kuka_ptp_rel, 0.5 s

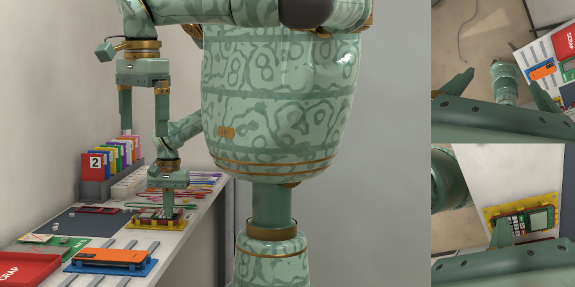R joints -46 19 2 122 40 -87 -9, 98 -310 43, 1 0 -100, 67 -74 0, 0. L joints 90 34 -89 102 124 -109 103, 441 135 359, 0 0 -100, 0 -100 0, 110. Torso joints 499. Base. Camera 1001 1069 503, -60 -78 -16, -79 61 0

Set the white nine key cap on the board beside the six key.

R: PTP_REL {A1 4.27, A2 -0.88, A3 9.70, A4 -0.13, A5 9.99, A6 -8.72, A7 11.51}
R: GRIP(17.0)
L: PTP_REL {A1 -0.09, A2 0.07, A3 0.01, A4 0.02, A5 -0.09, A6 0.05, A7 -0.07}
